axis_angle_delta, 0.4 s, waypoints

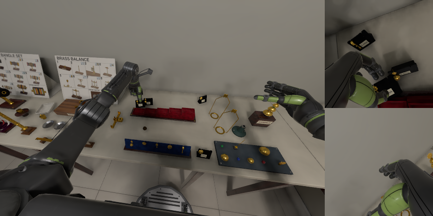R 451 -323 310, 68 70 -20, 72 -70 0, 96, tips 15 -12 123, 21 106 124, 4 106 125, -13 107 122, -28 104 102. L 625 218 55, -43 -18 -88, -81 -36 47, 29, tips 15 -25 124, 24 -69 126, 6 -69 125, -10 -41 66, -21 -39 59. Base. Camera 102 7 552, 68 8 -73, 11 -99 0

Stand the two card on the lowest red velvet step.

right position: 0.0 0.0 0.0; thumb: 0.0 0.0 0.0
left position: -1.4 -0.2 -1.4; rotation: -0.71 0.69 -0.16 0.1; gripper: 2.9; thumb: 0.0 0.0 0.0; index: 0.0 0.0 0.0; middle: 0.0 0.0 0.0; ring: 0.0 0.0 0.0; little: 0.0 0.0 0.0
base: 0.0 0.0 0.0
